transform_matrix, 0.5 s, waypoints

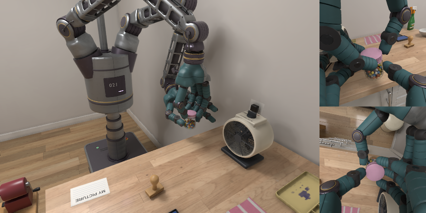R 783 171 157, 0 1 -100, -19 98 1, 49, tips 0 -33 230, 37 22 231, 0 44 236, -37 23 232. L 774 181 105, 95 -22 -23, -25 -96 -13, 51, tips 0 42 231, 37 -125 232, 0 -38 234, -37 -124 232. Camera 1380 -328 567, -78 44 -45, 49 87 0
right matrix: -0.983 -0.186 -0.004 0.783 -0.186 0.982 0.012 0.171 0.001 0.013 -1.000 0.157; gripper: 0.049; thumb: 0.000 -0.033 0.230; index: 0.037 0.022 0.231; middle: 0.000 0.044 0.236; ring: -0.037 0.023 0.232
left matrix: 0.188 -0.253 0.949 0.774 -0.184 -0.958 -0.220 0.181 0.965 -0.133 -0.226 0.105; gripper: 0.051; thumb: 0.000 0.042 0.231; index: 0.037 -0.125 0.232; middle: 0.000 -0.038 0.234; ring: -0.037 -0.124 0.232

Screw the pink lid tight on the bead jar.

right matrix: -0.806 0.592 0.001 0.779 0.592 0.806 0.006 0.172 0.003 0.006 -1.000 0.156; gripper: 0.034; thumb: 0.000 -0.014 0.223; index: 0.037 0.020 0.231; middle: 0.000 0.014 0.228; ring: -0.037 0.020 0.231
left matrix: 0.188 -0.251 0.949 0.774 -0.188 -0.958 -0.216 0.182 0.964 -0.137 -0.228 0.105; gripper: 0.037; thumb: 0.000 0.017 0.223; middle: 0.000 -0.001 0.220
